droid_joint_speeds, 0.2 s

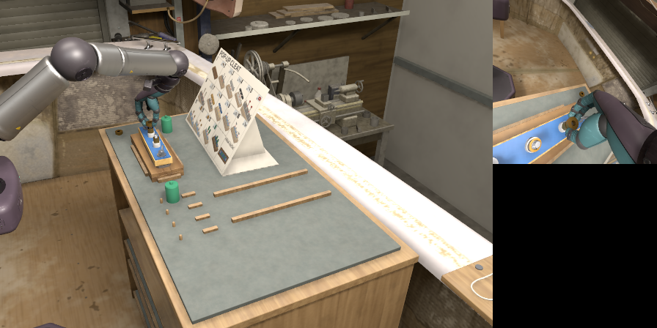R joints 7 55 41 63 3 80 -105, 557 216 128, 1 -1 -100, -60 80 -1, 18, tips 15 29 124, 24 62 126, 6 63 126, -10 43 56, -22 42 51. Torso joints 706. Base. Camera 266 -1140 792, 36 77 -52, 91 -42 0

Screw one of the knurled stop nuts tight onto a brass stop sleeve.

[0.00, 0.00, 0.00, 0.00, 0.00, 0.00, 0.00, 0.96, 0.000, 0.000, 0.000, 0.000, 0.000, 0.000, 0.000, 0.000, 0.000, 0.000, 0.000, 0.000, 0.000, 0.000, 0.000, 0.000, 0.000, 0.000, 0.00]
